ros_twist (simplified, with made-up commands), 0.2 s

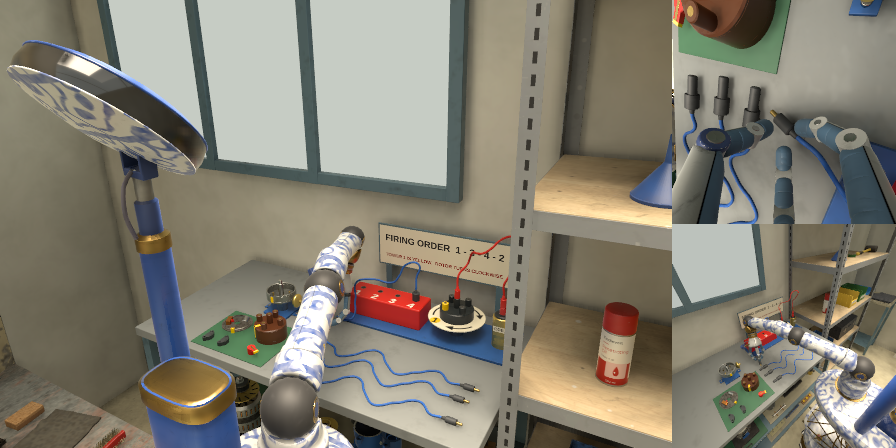R 569 258 42, -42 14 -90, 84 -30 -44, 26, tips 0 -21 147, 19 10 146, -18 10 147. Base. Camera -582 -553 879, 78 52 -36, 53 -84 -5

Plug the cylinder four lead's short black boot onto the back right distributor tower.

twist: {linear: {x: -0.012, y: 0.004, z: -0.027}, angular: {x: 0.00, y: 0.00, z: 0.00}}
gripper: {position: 0.026}
thumb: {thumb_x: 0.000, thumb_y: 0.000, thumb_z: 0.000}
index: {index_x: 0.000, index_y: 0.000, index_z: 0.000}
middle: {middle_x: 0.000, middle_y: 0.000, middle_z: 0.000}
cmd_vel: {linear: {x: 0.000, y: 0.000}, angular: {z: 0.00}}
